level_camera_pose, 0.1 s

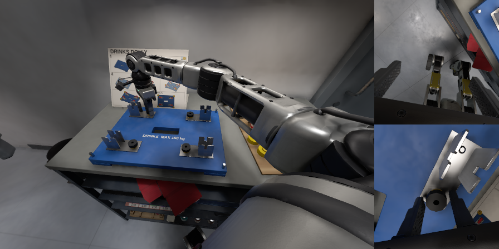R -175 338 475, 0 100 0, -56 0 83, 40. L -327 153 80, 0 100 0, 83 0 56, 110. Base. Head -34 42. Camera 1261, 0 67 74, 100 0 0
R456584369500600500444500583040 L418538270500600500583500556110 B500500500 E500500

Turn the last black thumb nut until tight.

R456584369500600500412500547040
